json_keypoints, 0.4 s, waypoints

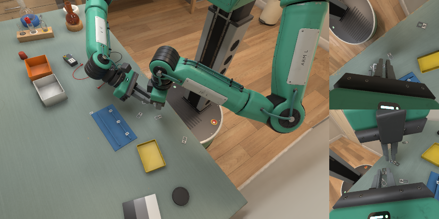R 441 86 45, -50 65 -56, 79 61 0, 15. L 431 141 54, -1 -1 -100, 80 59 -1, 9. Camera 731 430 631, -43 -37 -82, -75 66 9
{"right": {"points": [501.7, 7.0, 113.0, 427.4, 74.8, 45.3, 455.3, 96.2, 45.2]}, "left": {"points": [431.7, 143.1, 174.3, 442.3, 150.0, 54.1, 419.2, 132.9, 54.5]}}

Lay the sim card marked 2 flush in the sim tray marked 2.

{"right": {"points": [501.6, 7.0, 113.1, 429.5, 76.5, 45.4, 453.1, 94.5, 45.3]}, "left": {"points": [441.5, 144.1, 174.1, 452.2, 151.0, 53.9, 428.8, 133.8, 54.3]}}
